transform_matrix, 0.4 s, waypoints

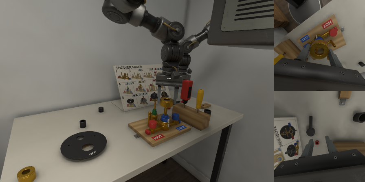R 540 -260 112, 0 0 -100, -97 -26 0, 40. L 364 37 160, 0 0 -100, 70 72 0, 59. Base. Camera -74 506 386, 79 -54 -29, -56 -83 4
right matrix: 0.258 -0.966 -0.001 0.540 -0.966 -0.258 -0.001 -0.260 0.000 0.001 -1.000 0.112; gripper: 0.040
left matrix: -0.717 0.697 0.000 0.364 0.697 0.717 0.000 0.037 0.000 0.000 -1.000 0.160; gripper: 0.059
base: 0.000 0.000 0.000

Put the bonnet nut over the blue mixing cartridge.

right matrix: 0.258 -0.966 0.000 0.540 -0.966 -0.258 0.000 -0.260 0.000 0.000 -1.000 0.112
left matrix: -0.716 0.698 0.000 0.364 0.698 0.716 0.000 0.036 0.000 0.000 -1.000 0.136; gripper: 0.054
